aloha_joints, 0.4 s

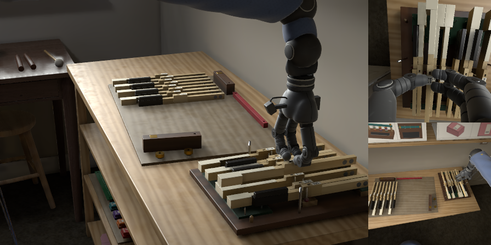R joints 111 53 -134 60 -73 24 6, 831 -761 105, -1 0 -100, 1 100 0, 6, tips 0 -15 159, 15 13 160, -15 13 161. Torso joints 678. Base. Camera 173 -1884 714, 30 88 -37, 94 -33 -1
[1.932, 0.930, -2.336, 1.043, -1.268, 0.411, 0.102, 0.04, 0.000, -0.015, 0.159, 0.015, 0.013, 0.160, -0.015, 0.013, 0.161, 0.678, 0.000, 0.000, 0.000]

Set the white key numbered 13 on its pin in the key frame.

[1.932, 0.933, -2.332, 1.049, -1.259, 0.399, 0.108, 0.00, 0.000, -0.007, 0.155, 0.015, 0.007, 0.157, -0.015, 0.007, 0.158, 0.678, 0.000, 0.000, 0.000]
